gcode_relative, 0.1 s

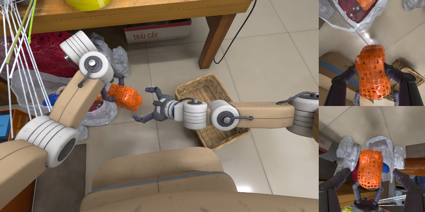R 429 27 293, 48 63 -61, -85 51 -13, 98, tips 0 -57 146, 0 57 147. L 486 117 290, -9 -17 -98, 79 -61 3, 33, tips 0 26 146, 0 -24 147. Camera 199 -8 845, 35 -5 -93, -14 -99 0

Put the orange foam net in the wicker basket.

T1 G91 G1 X6.9 Y7.4 Z-2.0 A1.1 B0.4 C1.0 S97.5
T2 G91 G1 X0.0 Y0.0 Z0.0 A0.0 B0.0 C0.0 S18.2
